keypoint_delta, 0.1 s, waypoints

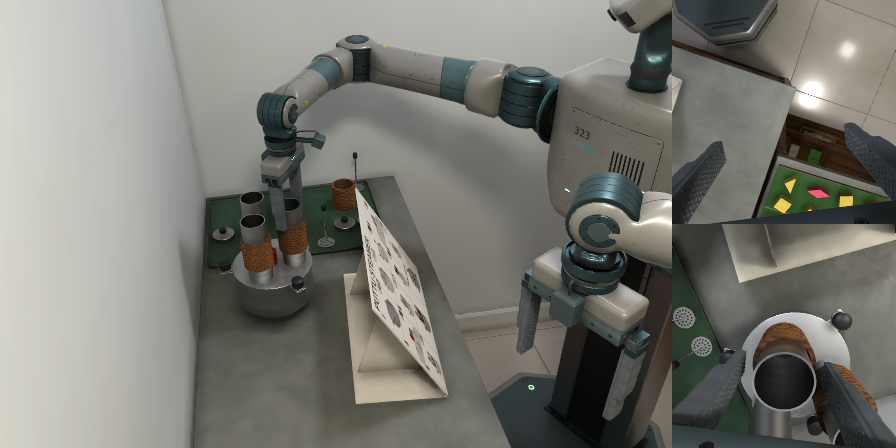R -151 801 1180, 0 100 0, -35 0 -94, 81. L 270 651 555, 0 100 0, 58 0 -82, 128. Base. Camera 1050, -3 58 82, 100 5 0

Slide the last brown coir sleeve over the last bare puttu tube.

R509432531502500500502500500 L500500500500500500500500500 B500500500
